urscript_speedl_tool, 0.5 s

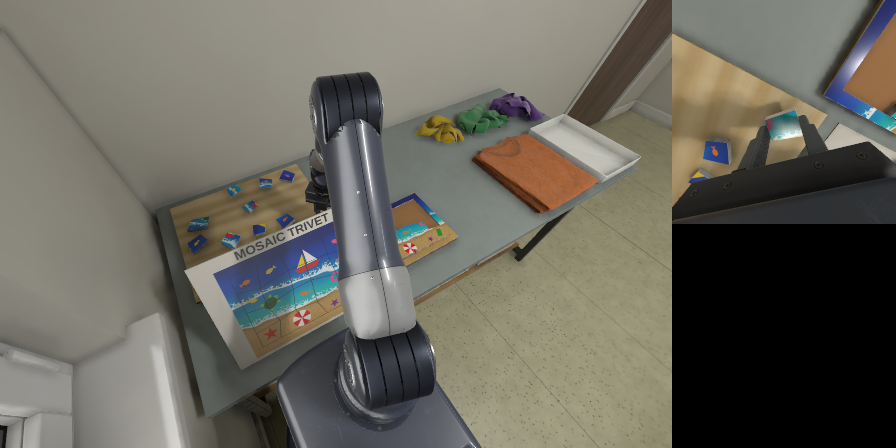R -30 732 589, 0 100 0, 96 0 -28, 44. Base. Head -29 53. Camera 1590, 0 80 60, 100 0 0

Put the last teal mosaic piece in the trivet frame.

speedl(in_tool([0.163, 0.203, -0.017, 0.01, 0.00, -0.58]), a=5)
rq_move(168)
set_base([0.000, 0.000, 0.000])
set_head([0.00, 0.00])
